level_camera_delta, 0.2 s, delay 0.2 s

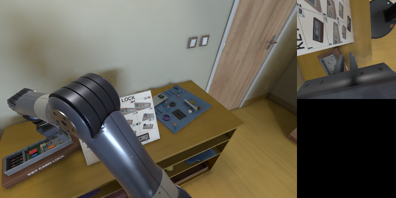R -359 513 367, 14 98 12, 52 3 -85, 18. Base. Camera 734, 0 64 77, 100 0 0

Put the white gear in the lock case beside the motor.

R597481520498507502500 B500500500
